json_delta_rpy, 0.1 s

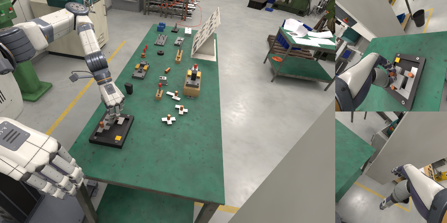R 433 -157 315, 0 0 -100, 100 0 0, 96, tips 15 -12 123, 21 106 124, 4 106 125, -13 107 122, -28 104 102. L 378 239 87, 0 0 -100, -76 65 0, 8, tips 15 -32 124, 23 -55 126, 6 -56 125, -9 -40 63, -19 -35 59. Camera 659 -319 677, -6 73 -68, 98 17 9

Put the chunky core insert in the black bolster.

{"left": {"position": {"x": 1.5, "y": -0.2, "z": -3.6}, "rotation": {"roll": 0.8, "pitch": 2.0, "yaw": 0.8}, "grip": 0.00}}
